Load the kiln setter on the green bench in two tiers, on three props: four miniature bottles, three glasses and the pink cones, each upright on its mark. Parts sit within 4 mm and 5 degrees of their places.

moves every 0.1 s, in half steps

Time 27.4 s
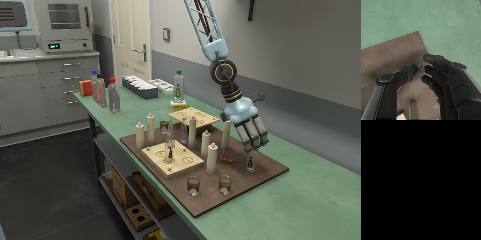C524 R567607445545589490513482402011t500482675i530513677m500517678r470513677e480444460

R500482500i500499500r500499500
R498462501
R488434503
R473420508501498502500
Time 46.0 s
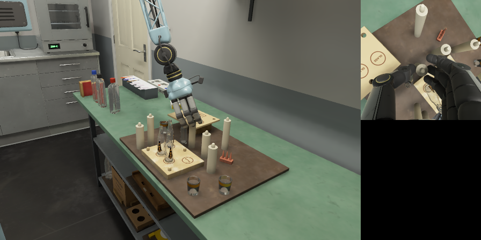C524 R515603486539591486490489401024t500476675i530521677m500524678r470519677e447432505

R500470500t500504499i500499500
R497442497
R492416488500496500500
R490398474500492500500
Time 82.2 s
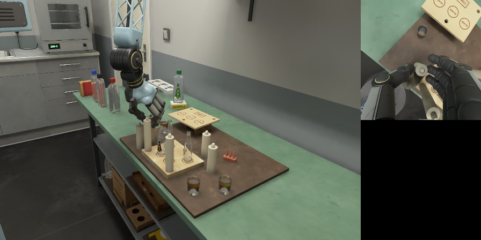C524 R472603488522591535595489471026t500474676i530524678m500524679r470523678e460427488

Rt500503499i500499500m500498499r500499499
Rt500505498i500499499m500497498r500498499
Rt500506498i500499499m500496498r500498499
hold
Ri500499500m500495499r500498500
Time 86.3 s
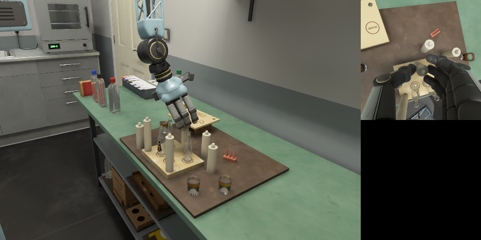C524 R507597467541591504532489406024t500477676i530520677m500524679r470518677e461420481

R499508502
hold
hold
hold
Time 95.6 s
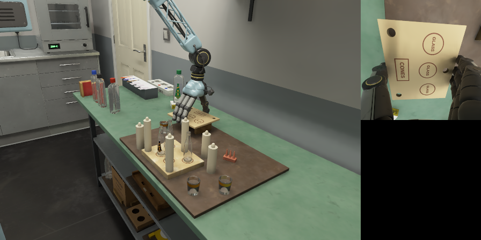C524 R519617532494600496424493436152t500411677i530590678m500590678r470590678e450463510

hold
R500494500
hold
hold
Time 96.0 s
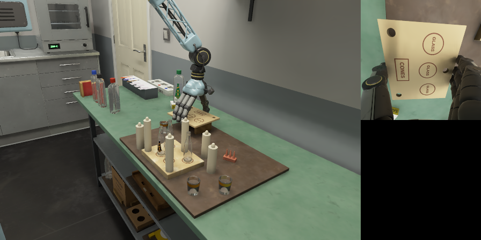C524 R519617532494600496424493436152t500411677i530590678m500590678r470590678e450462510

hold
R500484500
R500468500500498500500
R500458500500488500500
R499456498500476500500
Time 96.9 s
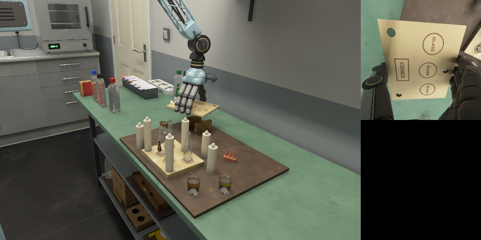C524 R519603530496600494446493416152t500411677i530590678m500590678r470590678e449447508

R492460479500462500500t500535508
R491462478500464500500
R491464476498464501500
R491468471498462501500
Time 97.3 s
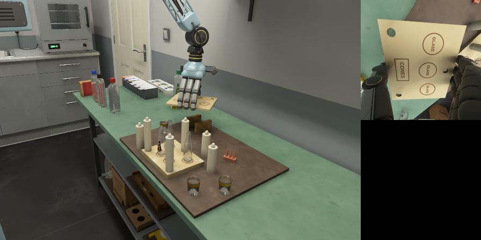C524 R517595525498600493471493405152t500411677i530590678m500590678r470590678e449437505

R490472472500462500500
R489472470501464502500
R488474468499464502500
R490478467498462501500
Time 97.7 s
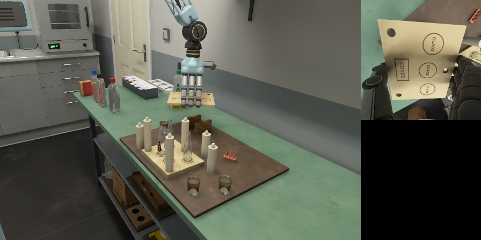C524 R515590519499600493499493400152t500411677i530590678m500590678r470590678e450428500

R488480468500462500500
R488482466500464500500
R488484466500464500500
R488486466500462500500
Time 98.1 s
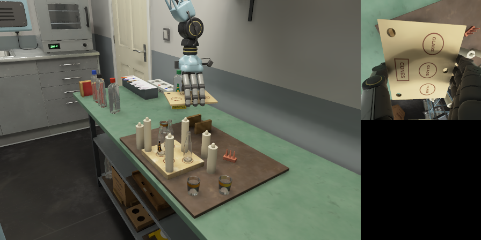C524 R512587512502600493527492404152t500411677i530590678m500590678r470590678e451421495

R490486465501462502500
R487486464501464502500
R489488464500464500500
R488490466500462500500e515476464
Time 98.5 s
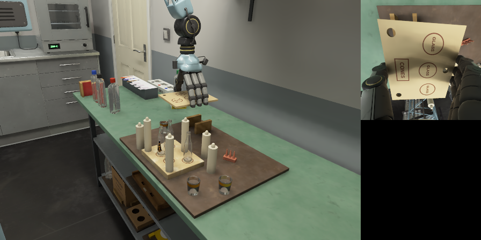C524 R510585505504600494553493415152t500411677i530590678m500590678r470590678e454415487

R488492466498462501500e516478462
R489490464500464500500e514478463
R487492464500464500500e514480463
R487492464500462500500e514482463
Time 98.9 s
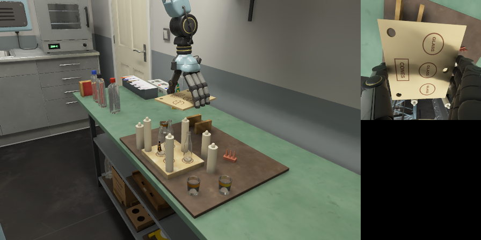C524 R508584497506600495574492433152t500411677i530590678m500590678r470590678e457411479

R488494466501462502500t500534507i500479506m500478506e514484463
R489494464501464502500e514484463
R489494462500464500500e512484463
R487494462500462500500
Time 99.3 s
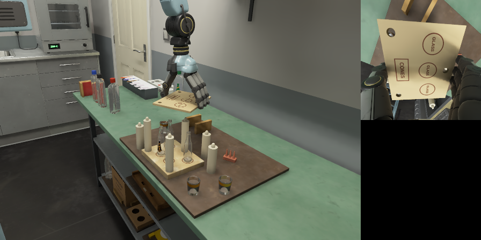C524 R505583490507600497590493457152t500411676i530590678m500590678r470590678e460407472

R487494462500462500500
R489494464500462500500
R487496462501464502500
R488494460501464502500
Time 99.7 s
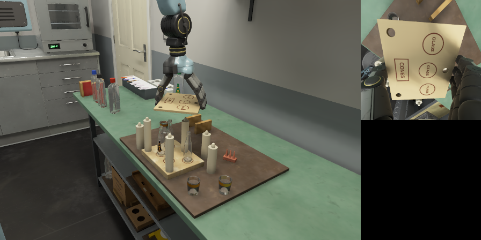C524 R503582482507600499598493484152t500411676i530590678m500590678r470590678e462405463

R488494460500462500500
R488496460500462500500
R486498460500464500500
R488498458500464500500
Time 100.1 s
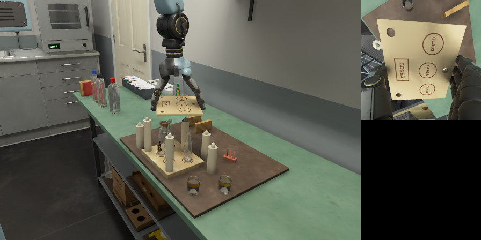C524 R500582474508600501599492512152t500411676i530590678m500590678r470590678e464403455

R487498456500462500500
R485500456501462502500
R485504456501464502500
R488506458500468500500
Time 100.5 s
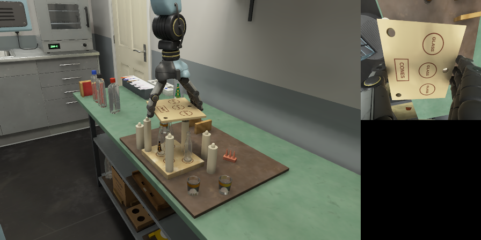C524 R497583465507600504591493540152t500411676i530590678m500590678r470590678e467402445

R490508465500472500500
R490512474500478500500
R494516481500486500500
R497518490500492500500
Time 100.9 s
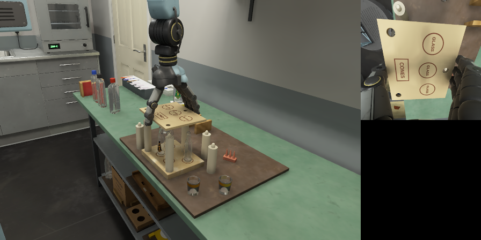C524 R495586459506600505583492555152t500411676i530590678m500590678r470590678e469404441

R499510498
hold
hold
hold
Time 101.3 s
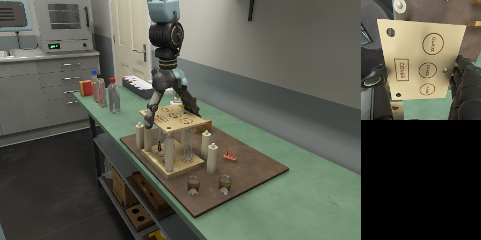C524 R495588458506600505583492556152t500411676i530590678m500590678r470590678e470405442

R500504500
R502508501500498500500
R502512501
R502512499
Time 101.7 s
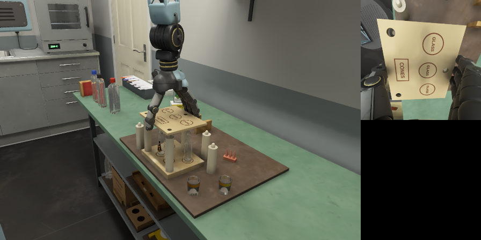C524 R496590459506600505582492557152t500411676i530590678m500590678r470590678e471407442

R500512500
R500510500
R500510500
R500510500
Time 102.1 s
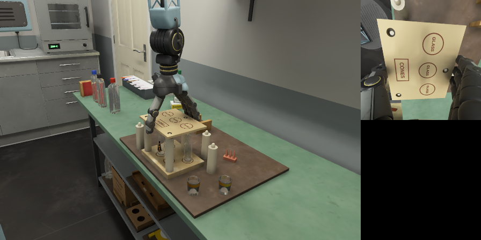C524 R496593459506600505582492557152t500411676i530590678m500590678r470590678e472410444

R500506500
hold
R498498499
hold
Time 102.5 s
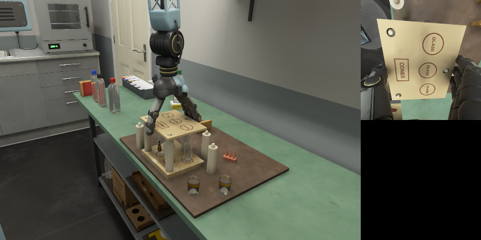C524 R496594459506600505582492557152t500411676i530590678m500590678r470590678e473411444

R500500500t500527507i500487504m500484505r500488504
Rt500517505i500489504m500488504r500490503
R498500501t500501500i500504498m500503498r500504498
Rt500484491i500516491m500520489r500514492
Rt500476485i500525484m500520488r500521487
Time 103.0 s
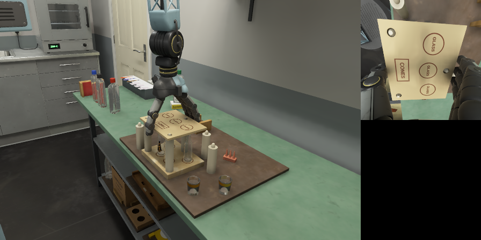C524 R496594459506600505582492557152t500408675i530595675m500596675r470595676e473411445

Rt500477485m500523485r500518489
Rt500482487i500514490r500514490
Rt500489491i500507495r500510493
Rt500493494
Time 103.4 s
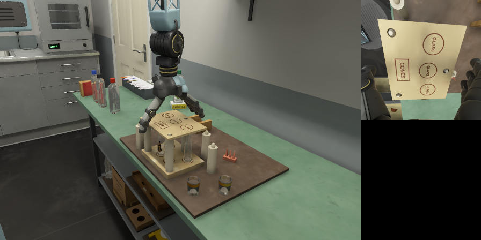C524 R496594459506600505582492557152t500384659i530617661m500617661r470615663e473411444

R500496500t500502502i500499500m500499500r500501498
R500478500t500507507i500494503m500494503r500495502
R500458500499500498500t500511509i500490506m500491505r500491505
R499450498t500512509i500489507m500490507r500490507
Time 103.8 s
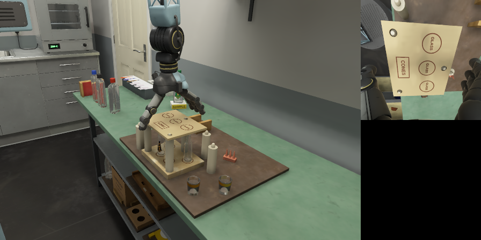C524 R496589459507600505582492557152t500388663i530612663m500613663r470613663e471407443

R498454501t500506505i500489508m500489508r500489508
R500474500t500504503i500495504m500495504r500494504
Rt500504503i500496503m500494504r500494504
R500500500t500505503i500499501m500498501r500498501
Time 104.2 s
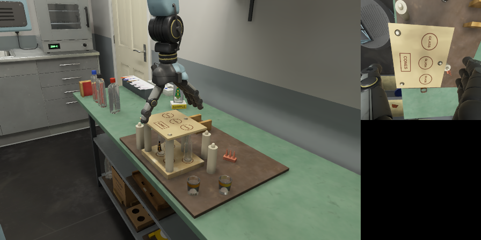C524 R496583459507600505582492557152t500395668i530603670m500604670r470603670e468402441

Rt500513507i500494503m500494503r500494503
R500496500t500502501i500497502m500498501r500499501
R500482500500502500500t500503502i500495503m500496503r500496503
R500464500501506502500t500503503i500493505m500494505r500494505
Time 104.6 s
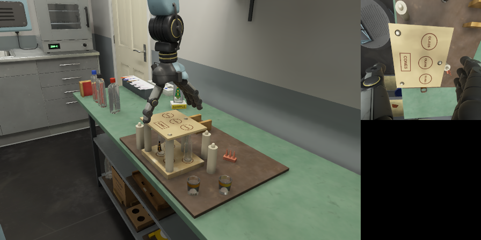C524 R496582459507600505582492556152t500401672i530599673m500600672r470600672e467401440

R501446496503516503500t500508504i500490505m500490506r500490506
R502436491505528503500t500511503i500489504m500489504r500489504e478454432
R504432486507534504500t500512502i500489502m500488502r500488502e474452426
R506436479507536504500t500505501i500490501m500489501r500489501e473456429
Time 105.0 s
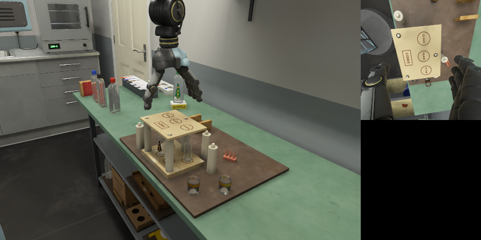C524 R496569457506600507591492541151t500412676i530586678m500587678r470586678e462391429

R510446472507534504500t500496500i500490500m500490500r500490500
R512456463507534504500t500495500i500490500m500490500r500490500
R517468458507534502500t500501500i500490500m500490500r500490500
R517478453507532502500t500507500i500490500m500490500r500490500
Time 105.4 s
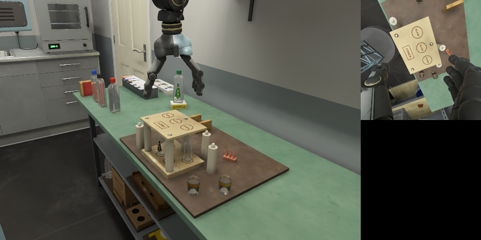C524 R499559450506599510598492516140t500410676i530573678m500573678r470573678e457384416

R519488451507534502500t500510500i500490500m500489500r500489500
R521496446509536502500t500511500i500489500m500489500r500489500
R521504444508536500500t500511500i500489500m500489500r500489500
R520510446506536500500t500511499i500489500m500489500r500489500
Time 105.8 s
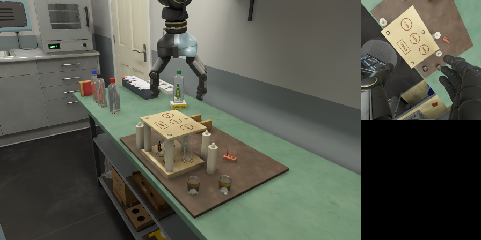C524 R503558438509599514599493490114t500422677i530560678m500560678r470560678e456384404

R518514449506536500500t500511499i500489500m500489500r500489500
R521518452508536498500t500512499i500488500m500489500r500489500
R521520452507536496500t500512500i500488500m500488500r500489500
R522524456507536496500t500512500i500488500m500488500r500488500
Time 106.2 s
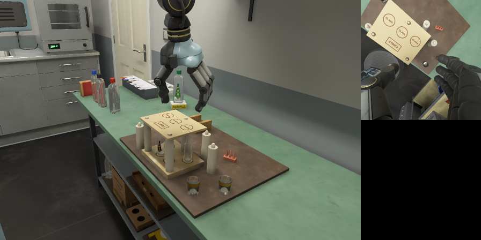C524 R508562428513598516593493463088t500435676i530546678m500546678r470547678e457387396

R522530462508536498500t500512500i500495500m500495500r500495500
R525534464505538496500t500512500i500495500m500495500r500495500
R526536467505538496500t500511500r500496500
R524538474505536494500t500511500i500497500m500497500
